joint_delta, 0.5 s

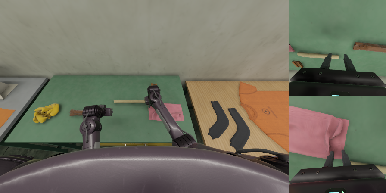R joints 17 -8 -22 71 19 -89 -10, 511 -57 928, 0 0 -100, -25 97 0, 24. L joints -22 -10 11 123 -6 -75 -10, 416 260 1011, 42 0 -91, 1 100 0, 40. Torso joints 944. Base. Head 0 56. Camera 126 1 1643, 56 0 -83, 0 -100 0

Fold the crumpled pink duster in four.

R516497516484442498438500 B500500500
